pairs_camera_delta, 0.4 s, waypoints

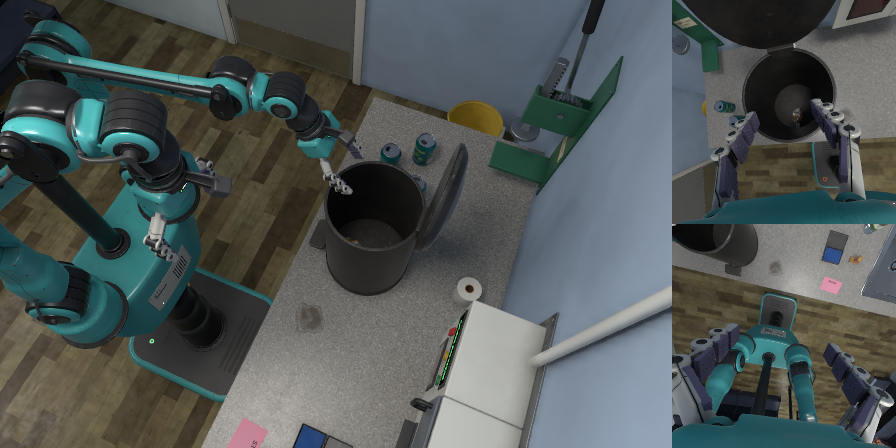R -232 -1 795, 0 43 90, -39 83 -40, 116. L 33 -116 1073, 49 45 75, -31 89 -34, 78. Camera 1399, 0 -43 -90

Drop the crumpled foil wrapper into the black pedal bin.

done
